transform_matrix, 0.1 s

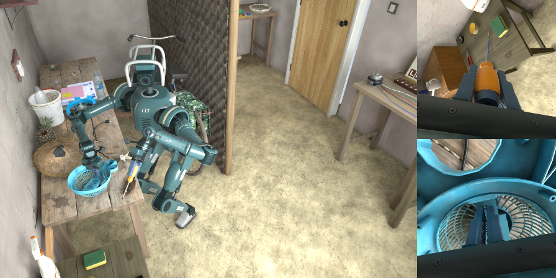R 451 -36 73, -1 1 -100, -36 93 1, 5. L 446 332 308, 71 12 -69, -68 -14 -72, 30. Base. Camera 1021 1305 1349, -59 -52 -62, -65 76 -1
right matrix: -0.932 -0.362 -0.014 0.451 -0.362 0.932 0.005 -0.036 0.011 0.010 -1.000 0.073; gripper: 0.005
left matrix: 0.183 -0.681 0.710 0.446 -0.983 -0.136 0.122 0.332 0.013 -0.720 -0.694 0.308; gripper: 0.030
base: 0.000 0.000 0.000

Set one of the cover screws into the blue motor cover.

right matrix: -0.932 -0.361 -0.013 0.451 -0.361 0.932 0.006 -0.036 0.010 0.010 -1.000 0.074
left matrix: 0.183 -0.680 0.710 0.446 -0.983 -0.136 0.122 0.332 0.013 -0.720 -0.694 0.308; gripper: 0.000
